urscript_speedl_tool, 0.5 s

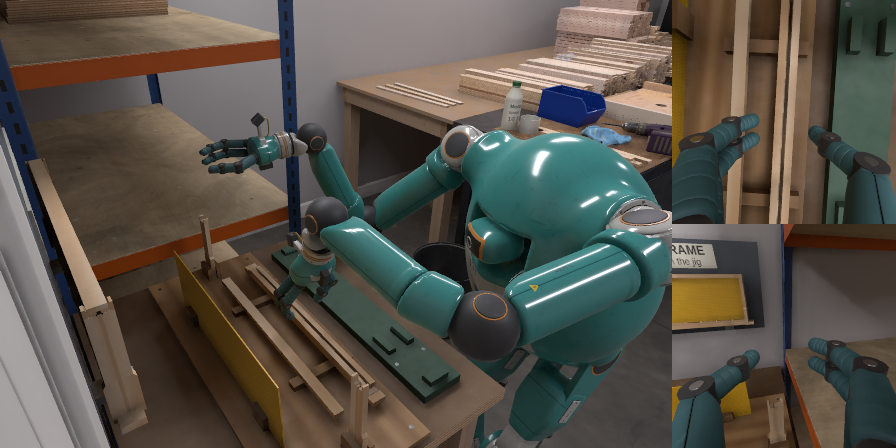R -267 399 966, -91 9 -41, -42 -4 91, 53, tips 0 -36 145, 12 35 147, -12 35 147. L -62 608 747, -21 95 23, 81 3 58, 53, tips 0 36 145, 12 -35 146, -12 -35 146. Base. Camera 676, 0 50 87, 100 0 0

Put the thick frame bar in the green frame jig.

speedl(in_tool([-0.109, -0.018, 0.028, 0.07, 0.04, -0.05]), a=5) # right
rq_move(147) # right
set_thumb([0.000, 0.000, 0.000]) # right
set_index([0.000, 0.000, 0.000]) # right
set_middle([0.000, 0.000, 0.000]) # right
speedl(in_tool([0.000, 0.000, 0.000, 0.00, 0.00, 0.00]), a=5) # left
rq_move(145) # left
set_thumb([0.000, 0.000, 0.000]) # left
set_index([0.000, 0.000, 0.000]) # left
set_middle([0.000, 0.000, 0.000]) # left
set_base([0.000, 0.000, 0.000])
